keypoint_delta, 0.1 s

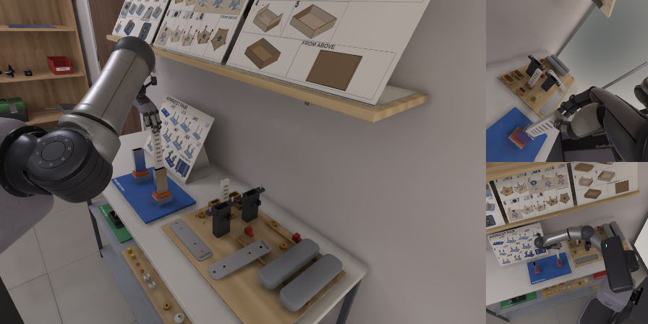R -267 352 856, 10 99 8, 65 0 -76, 7, tips 12 26 104, 21 45 105, 5 47 105, -8 36 47. Base. Camera 655, 3 47 88, 100 -5 0

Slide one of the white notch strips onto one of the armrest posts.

R499498500507500494497500505t502514496i498492496m500493497r500501500
